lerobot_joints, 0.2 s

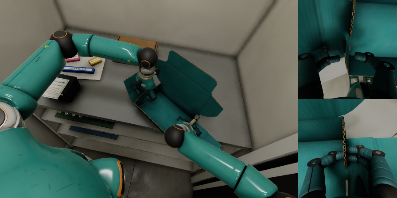R joints 92 47 -94 115 -146 78 18, 535 -102 15, 70 -6 -71, -9 -100 0, 0, tips 0 -10 129, 12 5 130, -12 5 131. L joints 88 53 -68 97 -91 91 -32, 484 151 60, -1 1 -100, -8 -100 -1, 31, tips 0 25 129, 12 -23 130, -12 -23 130. Torso joints 470. Base. Camera 156 -113 667, 45 32 -83, 66 -75 7
{"right_j1.pos": 92.1, "right_j2.pos": 47.2, "right_j3.pos": -93.6, "right_j4.pos": 115.4, "right_j5.pos": -146.0, "right_j6.pos": 78.4, "right_j7.pos": 17.8, "right_grip.pos": 0, "right_thumb_x.pos": 0.0, "right_thumb_y.pos": -9.9, "right_thumb_z.pos": 128.6, "right_index_x.pos": 11.5, "right_index_y.pos": 4.7, "right_index_z.pos": 130.2, "right_middle_x.pos": -11.5, "right_middle_y.pos": 4.7, "right_middle_z.pos": 131.0, "left_j1.pos": 87.9, "left_j2.pos": 53.5, "left_j3.pos": -68.5, "left_j4.pos": 97.2, "left_j5.pos": -90.8, "left_j6.pos": 90.6, "left_j7.pos": -32.2, "left_grip.pos": 24, "left_thumb_x.pos": 0.0, "left_thumb_y.pos": 24.5, "left_thumb_z.pos": 129.3, "left_index_x.pos": 11.5, "left_index_y.pos": -23.1, "left_index_z.pos": 130.2, "left_middle_x.pos": -11.5, "left_middle_y.pos": -23.5, "left_middle_z.pos": 130.5, "t1.pos": 470.4, "forward.pos": 0.0, "left.pos": 0.0, "turn_left.pos": 0.0}

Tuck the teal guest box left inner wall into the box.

{"right_j1.pos": 91.7, "right_j2.pos": 47.0, "right_j3.pos": -93.9, "right_j4.pos": 115.1, "right_j5.pos": -146.7, "right_j6.pos": 78.3, "right_j7.pos": 18.0, "right_grip.pos": 0, "right_thumb_x.pos": 0.0, "right_thumb_y.pos": 5.9, "right_thumb_z.pos": 116.9, "right_index_x.pos": 11.5, "right_index_y.pos": -11.3, "right_index_z.pos": 116.2, "right_middle_x.pos": -11.5, "right_middle_y.pos": -6.1, "right_middle_z.pos": 126.7, "left_j1.pos": 87.2, "left_j2.pos": 53.3, "left_j3.pos": -68.8, "left_j4.pos": 97.3, "left_j5.pos": -91.6, "left_j6.pos": 89.7, "left_j7.pos": -32.3, "left_grip.pos": 25, "left_thumb_x.pos": 0.0, "left_thumb_y.pos": 24.7, "left_thumb_z.pos": 129.0, "left_index_x.pos": 11.5, "left_index_y.pos": -23.7, "left_index_z.pos": 130.3, "left_middle_x.pos": -11.5, "left_middle_y.pos": -23.8, "left_middle_z.pos": 130.2, "t1.pos": 470.1, "forward.pos": 0.1, "left.pos": -0.1, "turn_left.pos": 0.0}
